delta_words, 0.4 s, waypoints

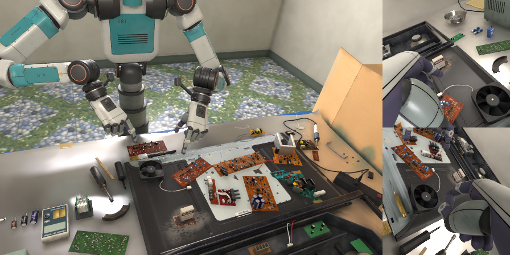R -183 573 679, 0 100 0, 82 0 -58, 0, tips 33 78 94, 29 110 115, 5 29 74, -9 26 68, -19 28 64. L 20 573 676, -41 91 -9, -22 0 98, 65, tips 15 10 122, 15 -103 119, 7 -37 87, -8 -31 78, -18 -32 71. Camera 1355, 6 61 79, 100 -10 0

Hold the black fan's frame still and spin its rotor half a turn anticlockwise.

R left 1 up 1 away 2t500501500i500501500m500500500r500500500l501500500 L left 2 away 2t500500500i500500501m500500500r500500499l501500500
